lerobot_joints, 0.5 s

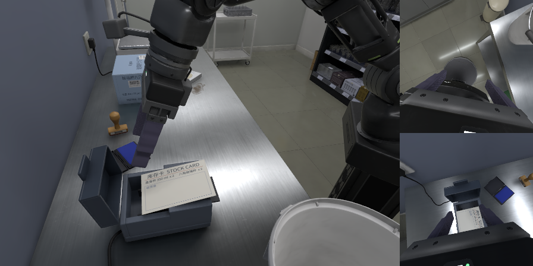R joints 70 27 53 69 -53 67 35, 506 -646 205, 22 -31 -93, -81 -59 0, 74. L joints -90 13 -44 104 -5 81 47, 319 -34 272, 0 0 -100, 0 -100 0, 110. Torso joints 595. Camera 749 -423 468, -73 -32 -60, -41 91 1
{"right_j1.pos": 69.8, "right_j2.pos": 26.8, "right_j3.pos": 52.8, "right_j4.pos": 69.3, "right_j5.pos": -52.5, "right_j6.pos": 67.4, "right_j7.pos": 35.2, "right_grip.pos": 67, "left_j1.pos": -89.7, "left_j2.pos": 12.7, "left_j3.pos": -43.7, "left_j4.pos": 104.2, "left_j5.pos": -5.2, "left_j6.pos": 80.9, "left_j7.pos": 47.1, "left_grip.pos": 100, "t1.pos": 594.8}

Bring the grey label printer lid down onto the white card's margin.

{"right_j1.pos": 65.0, "right_j2.pos": 32.5, "right_j3.pos": 47.6, "right_j4.pos": 62.7, "right_j5.pos": -61.7, "right_j6.pos": 56.1, "right_j7.pos": 36.9, "right_grip.pos": 58, "left_j1.pos": -89.7, "left_j2.pos": 12.6, "left_j3.pos": -43.7, "left_j4.pos": 104.3, "left_j5.pos": -5.3, "left_j6.pos": 80.9, "left_j7.pos": 47.2, "left_grip.pos": 100, "t1.pos": 594.9}
